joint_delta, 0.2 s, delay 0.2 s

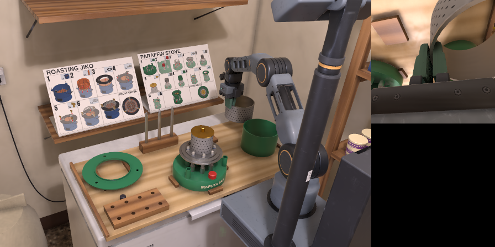R joints 16 49 65 0 66 -16, 617 -163 167, 0 0 -100, -1 -100 0, 5. Torso joints 566. Base. Camera -493 789 925, 72 -47 -52, -52 -85 5

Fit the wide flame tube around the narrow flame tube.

R453369616499516547495 B500500500
